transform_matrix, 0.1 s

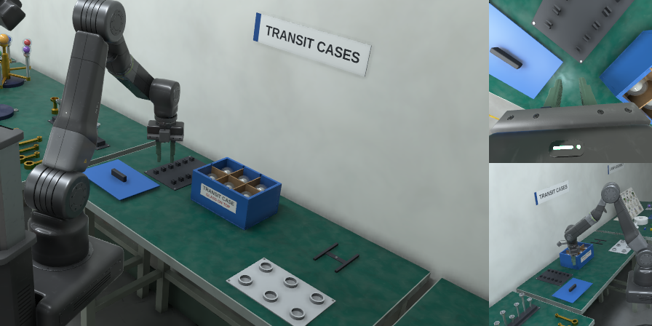R 527 -37 921, 4 -2 -100, 42 -91 4, 30. Base. Camera -908 -827 1729, 84 31 -44, 39 -91 11
matrix: 0.908 0.416 0.044 0.527 0.417 -0.908 -0.022 -0.037 0.030 0.039 -0.999 0.921; gripper: 0.030
base: 0.000 0.000 0.000

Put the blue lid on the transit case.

matrix: 0.770 0.638 0.031 0.518 0.638 -0.770 -0.004 0.018 0.021 0.023 -1.000 0.909
